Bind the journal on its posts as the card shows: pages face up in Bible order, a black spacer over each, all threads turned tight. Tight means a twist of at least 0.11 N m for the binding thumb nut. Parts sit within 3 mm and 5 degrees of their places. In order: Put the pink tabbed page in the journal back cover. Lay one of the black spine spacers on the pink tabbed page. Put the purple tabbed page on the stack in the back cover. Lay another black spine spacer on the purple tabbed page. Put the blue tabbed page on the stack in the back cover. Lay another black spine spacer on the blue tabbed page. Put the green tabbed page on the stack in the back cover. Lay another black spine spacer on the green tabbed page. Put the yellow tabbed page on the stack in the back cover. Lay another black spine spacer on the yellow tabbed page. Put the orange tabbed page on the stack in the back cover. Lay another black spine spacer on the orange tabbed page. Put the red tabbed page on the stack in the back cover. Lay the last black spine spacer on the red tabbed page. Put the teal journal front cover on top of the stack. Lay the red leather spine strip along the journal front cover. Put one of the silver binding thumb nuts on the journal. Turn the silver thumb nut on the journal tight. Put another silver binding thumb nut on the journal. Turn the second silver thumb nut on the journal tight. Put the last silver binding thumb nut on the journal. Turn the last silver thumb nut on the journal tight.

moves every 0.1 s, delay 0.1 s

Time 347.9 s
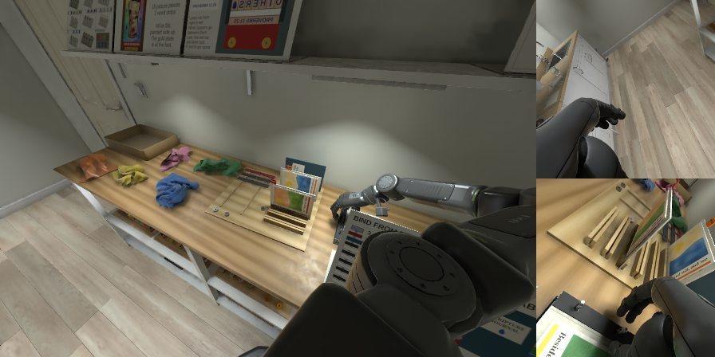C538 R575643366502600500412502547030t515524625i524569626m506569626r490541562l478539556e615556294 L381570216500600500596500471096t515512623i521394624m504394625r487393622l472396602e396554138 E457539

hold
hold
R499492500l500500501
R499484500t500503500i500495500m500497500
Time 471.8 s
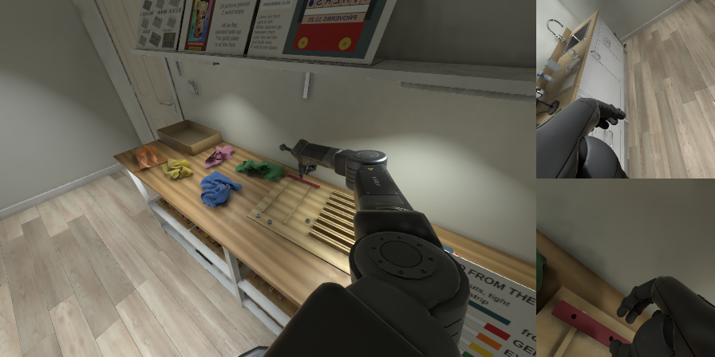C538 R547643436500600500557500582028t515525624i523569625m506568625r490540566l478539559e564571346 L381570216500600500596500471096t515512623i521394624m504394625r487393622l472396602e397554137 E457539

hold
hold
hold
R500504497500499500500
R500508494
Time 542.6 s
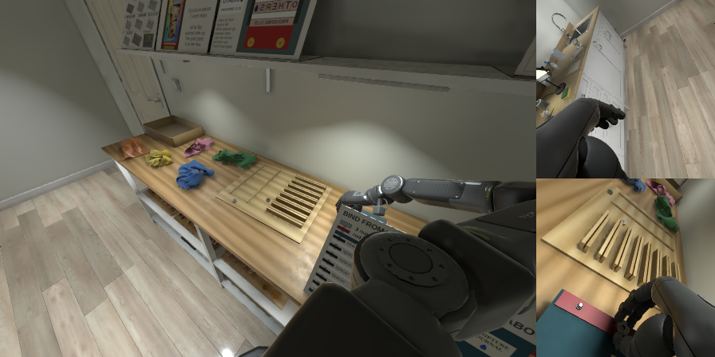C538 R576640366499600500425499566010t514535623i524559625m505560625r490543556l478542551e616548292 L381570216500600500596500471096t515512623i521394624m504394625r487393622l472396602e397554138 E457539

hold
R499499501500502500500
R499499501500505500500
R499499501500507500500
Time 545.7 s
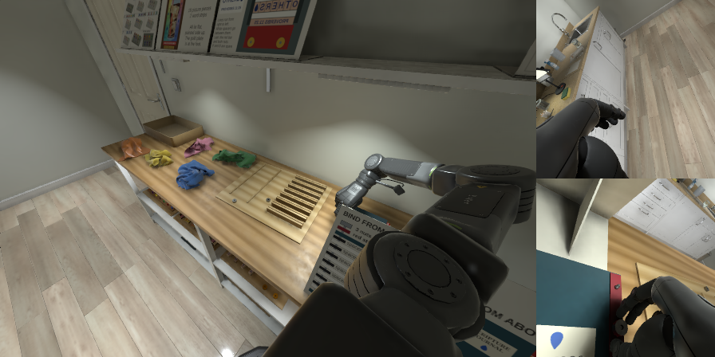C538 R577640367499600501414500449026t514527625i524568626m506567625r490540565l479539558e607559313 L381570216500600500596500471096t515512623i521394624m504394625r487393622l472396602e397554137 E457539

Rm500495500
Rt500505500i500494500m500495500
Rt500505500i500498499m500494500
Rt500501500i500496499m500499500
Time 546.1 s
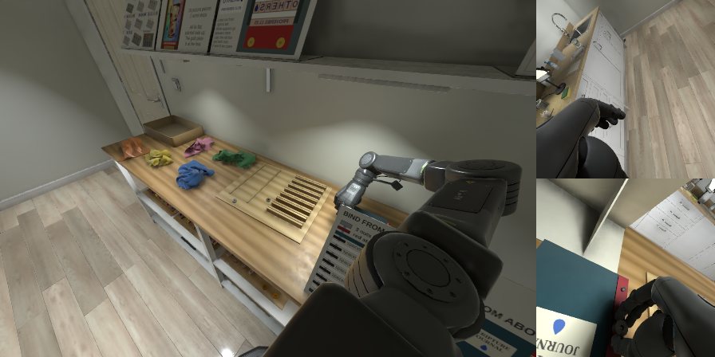C538 R577640367500600501421501439015t515532625i524563626m506562626r490540566l479539559e604559317 L381570216500600500596500471096t515512623i521394624m504394625r487393622l472396602e397554137 E457539

Rt501511496i499492497m500495497r500500499l500500499
Rt502519493i498488496m500491495r500500497l500500497
Rt502520492i498488496l501500497
Ri498488496m499490496r500500497
Rr500500497l501501497
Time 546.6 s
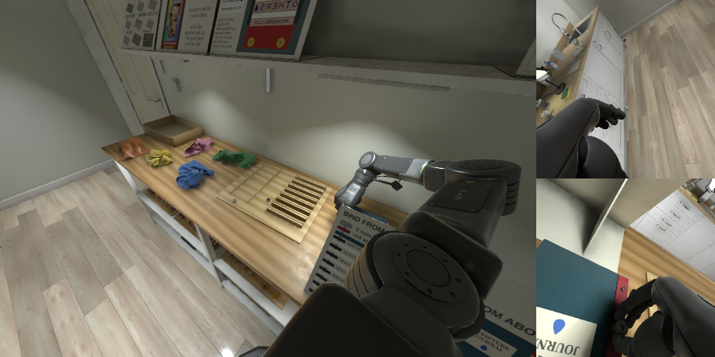C538 R577640367500600501421501439012t515534624i524561626m507561625r490540563l479539557e604559318 L381570216500600500596500471096t515512623i521394624m504394625r487393622l472396602e397554137 E457539

Rt503518494
Ri497488496r500500497
Rt503519493r500500497l500500498
hold
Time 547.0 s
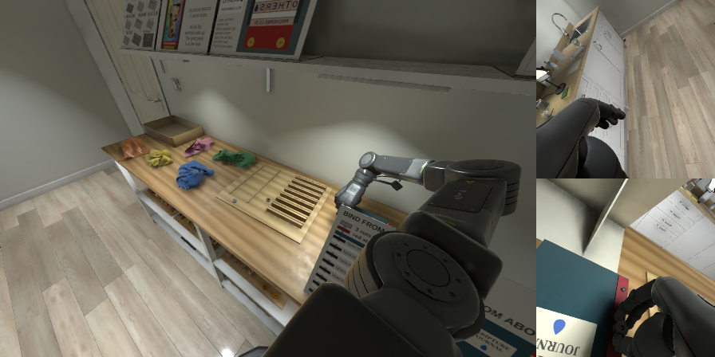C538 R577640367500600501421501439012t514534624i524561625m505560625r490540560l479540554e604559318 L381570216500600500596500471096t515512623i521394624m504394625r487393622l472396602e397554137 E457539

Rt504521492i498487496m500490495r500501498l500501498
Rr500501498
Rt504522492
R499499500500501500500t504523491i497486495m500489495r499501499l500501499
R499499500500503500500t505526489i496485494m500487494
R499499500500507500500t505527489r499501499
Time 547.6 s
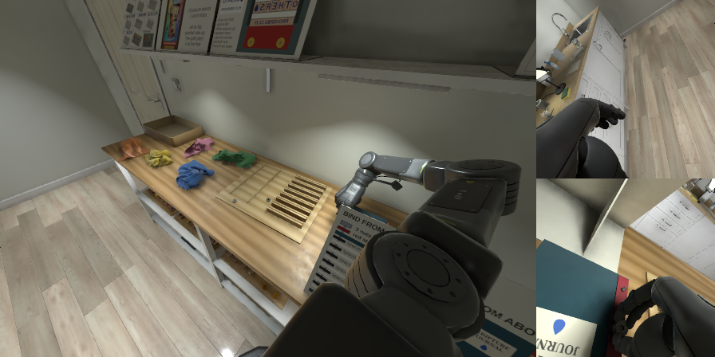C538 R577640367500600501421501439011t515534624i525560626m506560625r490541557l479541552e604559318 L381570216500600500596500471096t515512623i521394624m504394625r487393622l472396602e397554137 E457539

R499499500500512500500r500502499
R499499500500513500500
R499499501500510500500
R499499501500507500500
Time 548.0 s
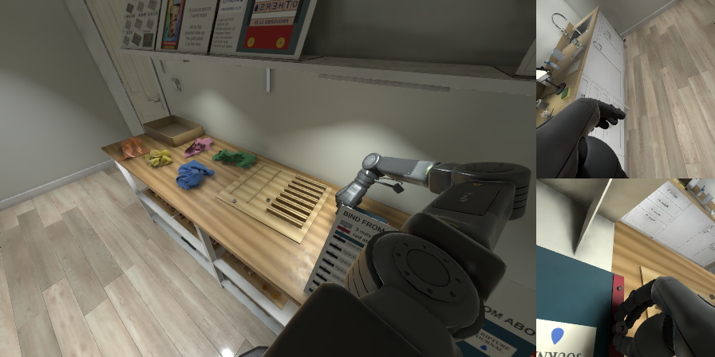C538 R577640367500600501413500450011t513534624i524560626m507560625r490543556l478541551e606559315 L381570216500600500596500471096t515512623i521394624m504394625r487393622l472396602e397554137 E457539

R499499501500506500500t508527488
R499499500500506500500
R499499500500507500500
R499499500500499500500t510527488
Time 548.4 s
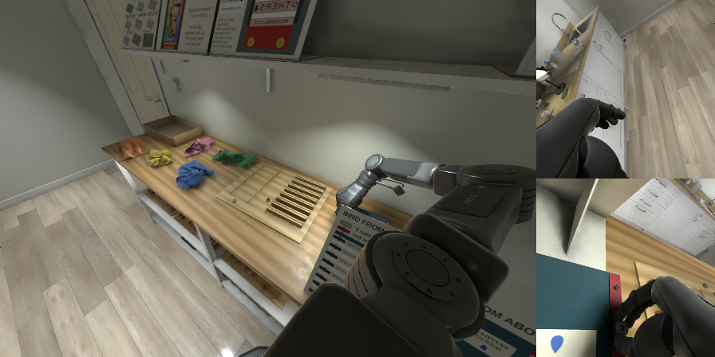C538 R577640367500600500409500458011t512534624i524560625m507561625r490543556l478541551e607559313 L381570216500600500596500471096t515512623i521394624m504394625r487393622l472396602e397554137 E457539

hold
hold
hold
Rt511527489m498486493
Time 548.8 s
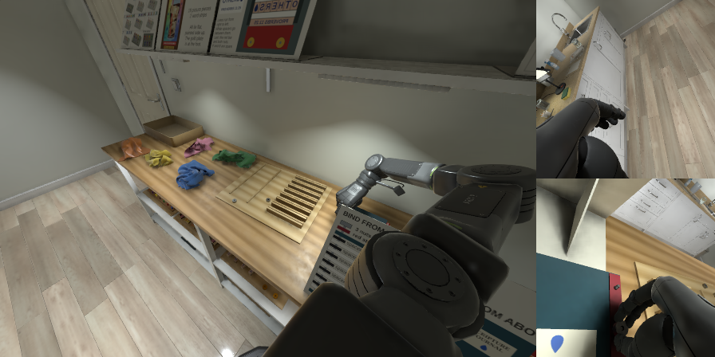C538 R577640367500600500410500457011t512534624i524560625m507561625r490543556l478541551e607559313 L381570216500600500596500471096t515512623i521394624m504394625r487393622l472396602e397554137 E457539

hold
R499499500500502500500
R499499500500504500500
R499499500500506500500t511528488i497485494m501489495
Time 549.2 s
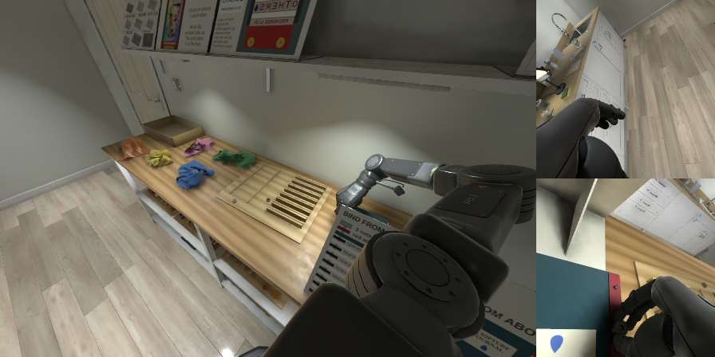C538 R577640367500600500409500458010t513534624i524560625m504558624r490543556l478541551e607559313 L381570216500600500596500471096t515512623i521394624m504394625r487393622l472396602e397554137 E457539

R499499499500508499500
R499499499500507499500
R499499499500505500500i496483493
hold
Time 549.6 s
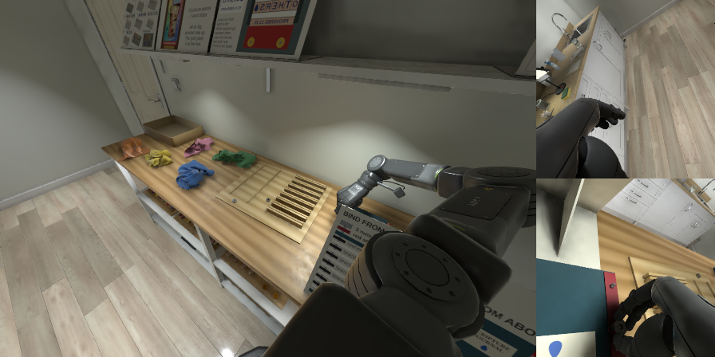C538 R577640367500600501406500466010t514534624i525561626m506558624r490543556l478541551e608559311 L381570216500600500596500471096t515512623i521394624m504394625r487393622l472396602e397554137 E457539

hold
R499499499500502499500
R499499499500504499500
R499499499500505500500
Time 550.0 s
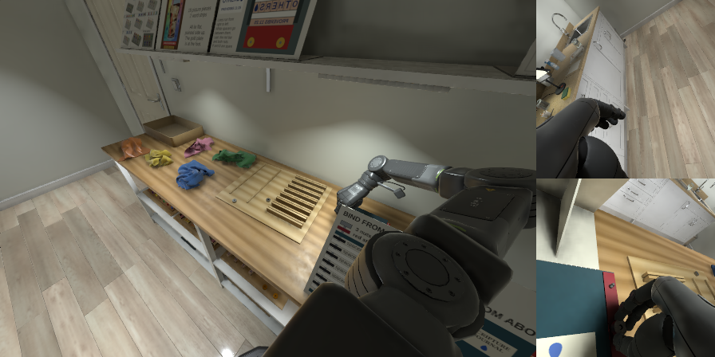C538 R577640367500600501405500468010t514534624i524561626m506558624r490543556l478541551e608559311 L381570216500600500596500471096t515512623i521394624m504394625r487393622l472396602e397554137 E457539

R499499499499504500500
hold
hold
Rt509521492i498487496m500493497
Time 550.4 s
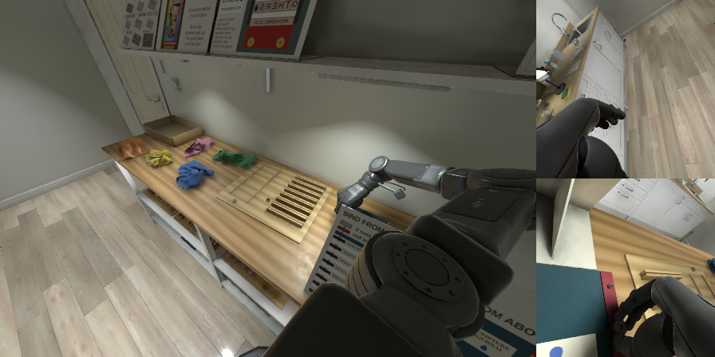C538 R577640367500600500404500472011t514534624i525561626m506558624r490543556l478541551e609559310 L381570216500600500596500471096t515512623i521394624m504394625r487393622l472396602e397554137 E457539

Rt503507498i499496499m500497499
Rt500499500i500501500m500501500
Rt500499500i499501500m500501500
Rt500499500i499502500m500502500
Rt501498500i500502500m500502500
Rt501495500i500506500m500506500r500499501l500499501
Rt502492500i500506499m500509500r500500503l501498503
Rt501495500i500504499m501509500r500499504l500498505
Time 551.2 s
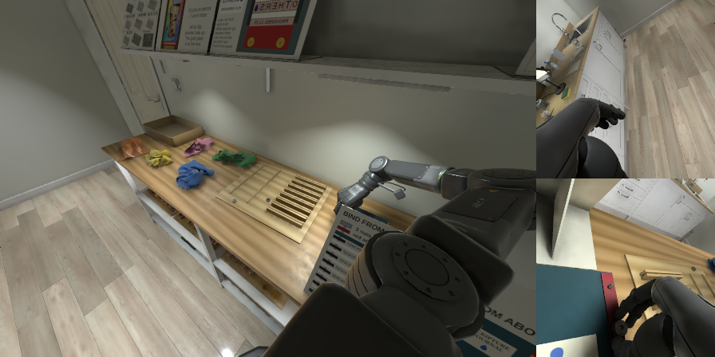C538 R577640367500600500404500472021t514529624i524566626m506563625r490542557l478541551e609559310 L381570216500600500596500471096t515512623i521394624m504394625r487393622l472396602e397554137 E457539

Rt501498500i500501500m501504501r500498507
R499498501
R499493501m500499500r500499505l500500502
R498486501r500500502
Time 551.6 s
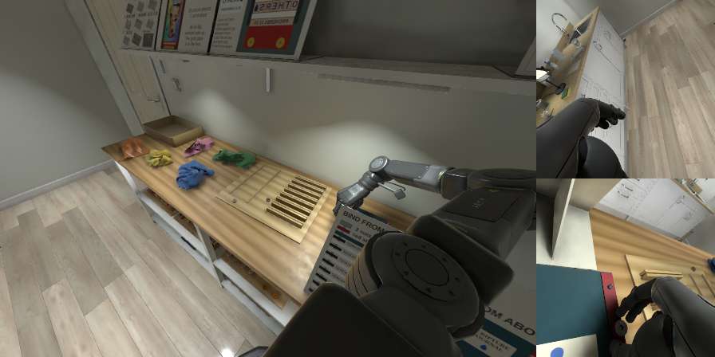C538 R577640367500600500404500472029t515525624i524569626m507569626r490540564l478539556e609559310 L381570216500600500596500471096t515512623i521394624m504394625r487393622l472396602e397554137 E457539

R493474501500503500500r500500502l501500502
R488467503500507500500
R480473506500513500500l501500502
R473485509500517500500
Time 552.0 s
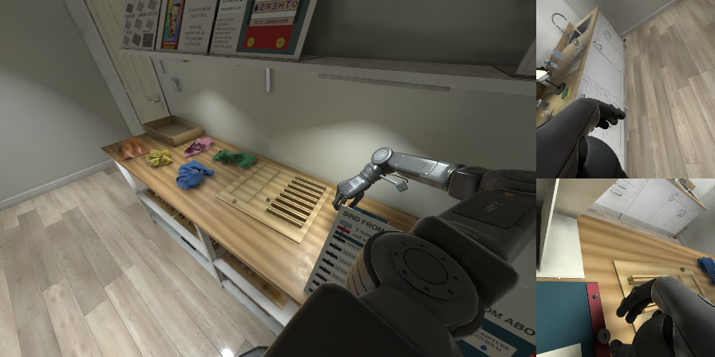C538 R574630368500600500402500479029t515525624i524568626m506569625r490540566l479539558e610558307 L381570216500600500596500471096t515512623i521394624m504394625r487393622l472396602e397554137 E457539

R468494510500519500500l500500501
R467498510500520500500
R467500510500520500500
R468500510500520500500
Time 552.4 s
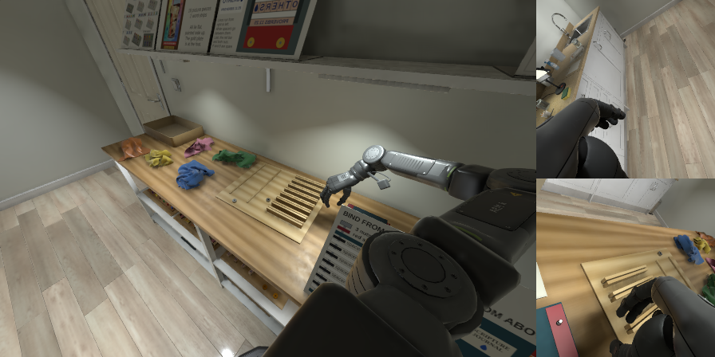C538 R562627372500600500400500505029t515525624i524568626m506569625r490540566l479539559e611556306 L381570216500600500596500471096t515512623i521394624m504394625r487393622l472396602e397554137 E457539

R467500510500519500500
R467500510500519500500
R467501510500520500500
R467501510501520500500
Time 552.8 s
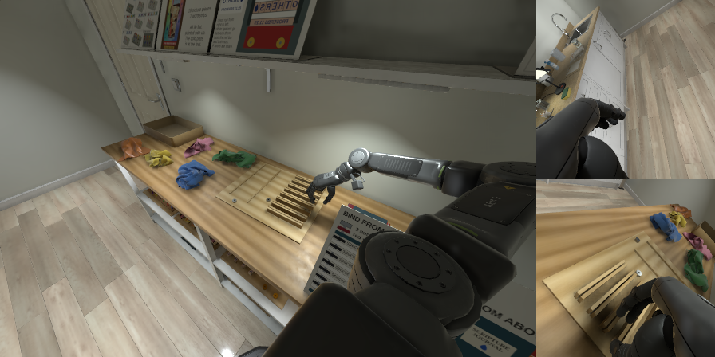C538 R549628376500600499405501532029t515525624i524568626m506569625r490540566l479539559e610555308 L381570216500600500596500471096t515512623i521394624m504394625r487393622l472396602e397554137 E457539

R466502509501520500500
R465501509500520500500
R466501509500520500500
R465501510500520500500
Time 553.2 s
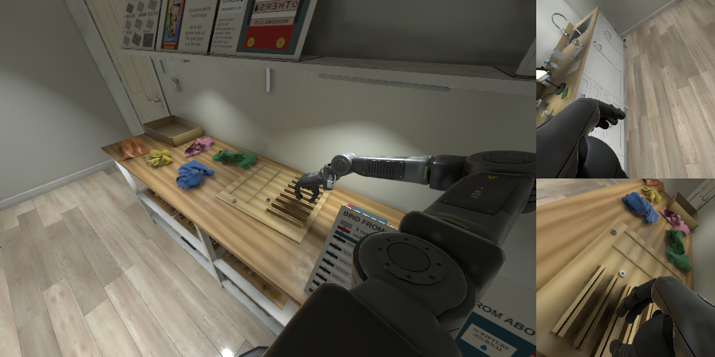C538 R536629379501600499418501557029t515525624i524568626m506569625r490540566l479539559e606552314 L381570216500600500596500471096t515512623i521394624m504394625r487393622l472396602e397554137 E457539

R465502510500520501500
R465502510500520501500
R466502510500520500500
R465501510501520500500
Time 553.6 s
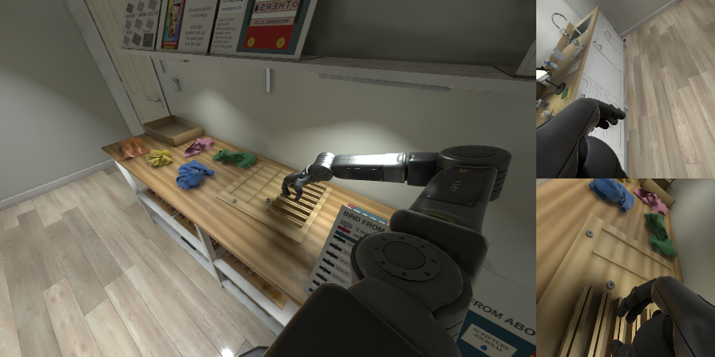C538 R522630383500600499436501577029t515525624i524568626m506569625r490540566l479539559e600554323 L381570216500600500596500471096t515512623i521394624m504394625r487393622l472396602e397554137 E457539

R465501510501520500500
R465501510501520500500
R466502510500520500500
R466502510500520500500e463509527
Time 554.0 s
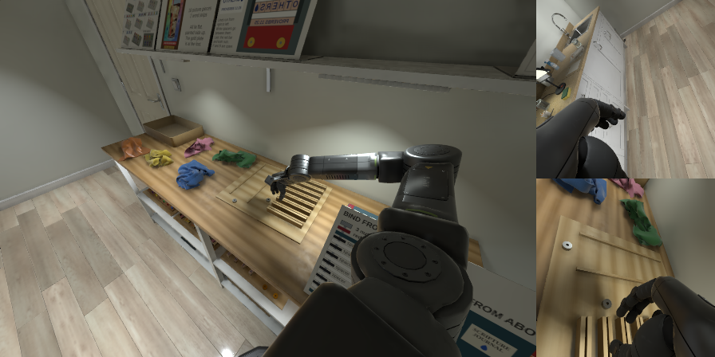C538 R507631387499600499462500593029t515525624i524568626m506569625r490540566l479539559e587561336 L381570216500600500596500471096t515512623i521394624m504394625r487393622l472396602e397554137 E457539

R466502509500520500500
R466502509500520499500
R467504508500520499500
R467503508500519500500
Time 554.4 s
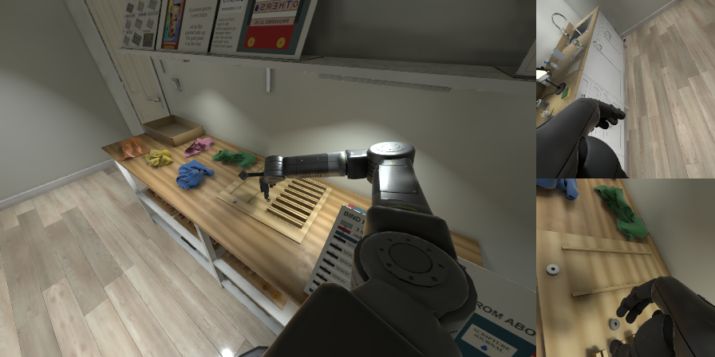C538 R495632390500600499486501599029t515525624i524568626m506569625r490540566l479539559e575563343 L381570216500600500596500471096t515512623i521394624m504394625r487393622l472396602e397554137 E457539

R468503508500519500500
R469503508500519500500
R469503508501520500500
R469503508501520499500
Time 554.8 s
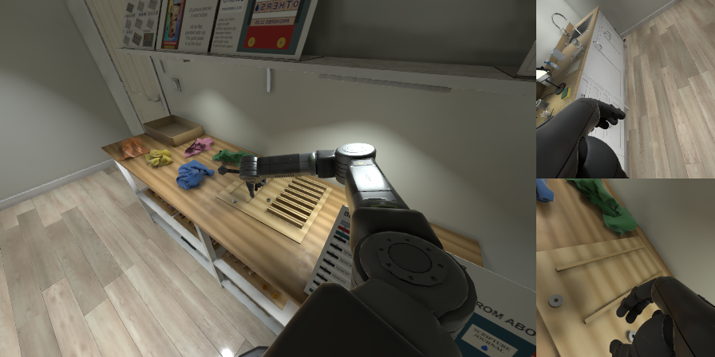C538 R483633394499600499513501599029t515525624i524568626m506569625r490540566l479539559e557567349 L382570216500600500596500471096t515512623i521394624m504394625r487393622l472396602e397554137 E457539

R469503508500520499500e449505505
R470504508500519500500
R471506507500518500500
R472510507500518500500
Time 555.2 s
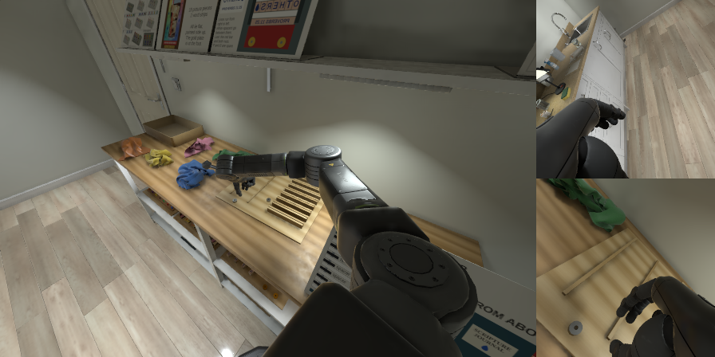C538 R471635397499600499540501592029t515525624i524568626m506569625r490540566l479539559e538570352 L382570216500600500596500471096t515512623i521394624m504394625r487393622l472396602e398554137 E457539

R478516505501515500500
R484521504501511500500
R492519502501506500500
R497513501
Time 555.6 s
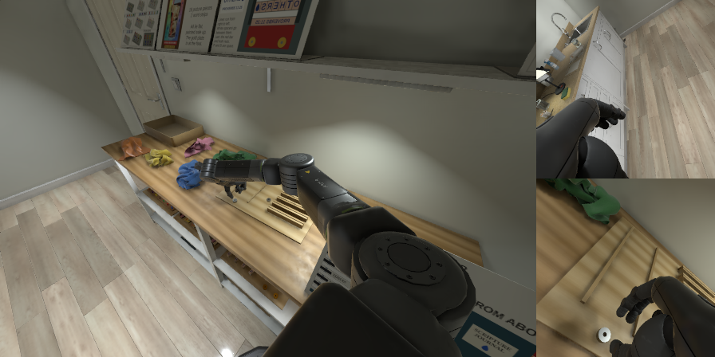C538 R462642399500600500556500583029t515525624i524568626m506569625r490540566l479539559e521575349 L382570216500600500596500471096t515512623i521394624m504394625r487393622l472396602e398554137 E457539

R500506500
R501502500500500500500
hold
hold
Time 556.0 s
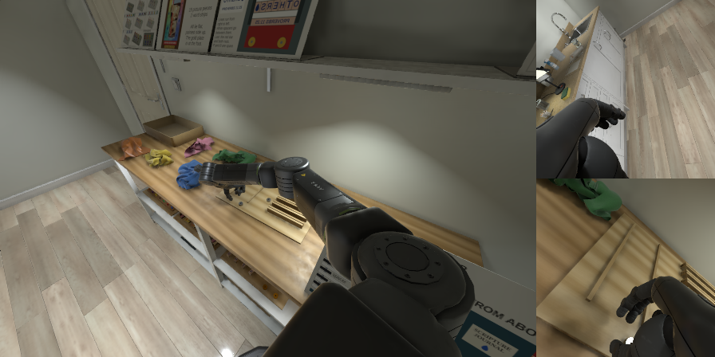C538 R461644399500600500557500582029t515525624i524568626m506569625r490540566l479539559e518577348 L382570216500600500596500471096t515512623i521394624m504394625r487393622l472396602e397554137 E457539

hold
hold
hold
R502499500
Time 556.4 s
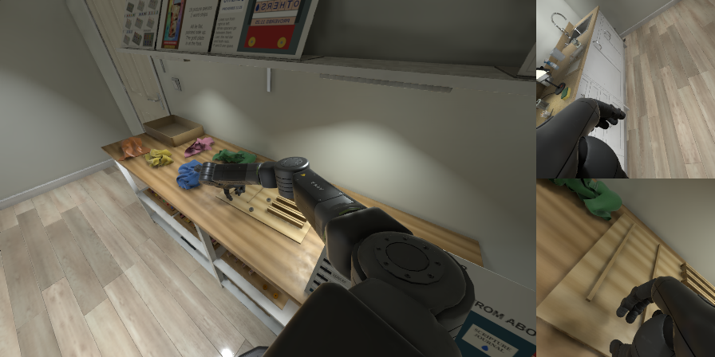C538 R461644399500600500557500582029t515525624i524568626m506569625r490540566l479539559e518577348 L382570216500600500596500471096t515512623i521394624m504394625r487393622l472396602e398554137 E457539

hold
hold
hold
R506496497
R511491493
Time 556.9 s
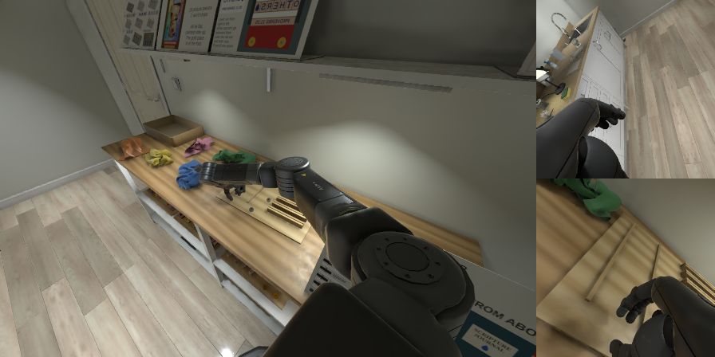C538 R462644399500600500557500582029t515525624i524568626m506569625r490540566l479539559e518577348 L382570216500600500596500471096t515512623i521394624m504394625r487393622l472396602e398554137 E457539

R517485489
R519482487e526489507
R517485489e522490505
R512490492
